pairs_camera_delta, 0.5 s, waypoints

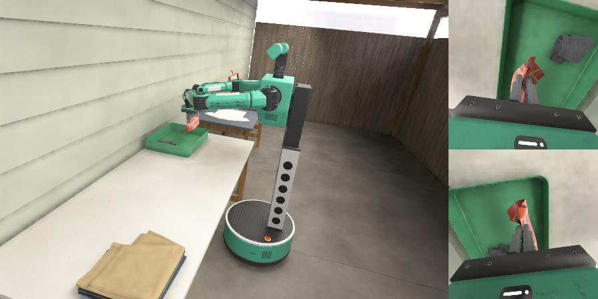R -227 -284 2151, -10 91 40, 97 17 -16, 3. L -267 -211 1984, -9 91 40, -97 -17 17, 7. Base. Camera 845, 10 -91 -40

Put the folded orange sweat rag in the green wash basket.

R: position x=-8 y=+90 z=+28 rotation rx=+0.1 ry=+0.0 rz=+0.1 grip=-2 | L: position x=-7 y=+90 z=+28 grip=-3 | base forward=+0 left=+0 turn_left=+0.0
